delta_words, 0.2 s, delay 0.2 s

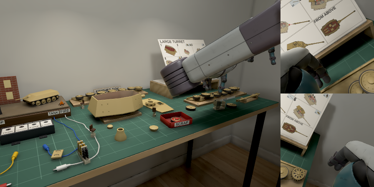R 719 110 1095, 0 100 0, -36 0 93, 119, tips 21 -14 152, 30 130 154, 6 130 155. L 437 270 1036, 0 100 1, 53 1 -85, 55, tips 21 -20 153, 30 -95 155, 6 -95 155. Camera 331, 0 28 96, 100 -1 0

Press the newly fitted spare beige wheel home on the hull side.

R right 0 L left 11 down 13 away 15 tipaway 0 close 1t500499500i500500500m500499500
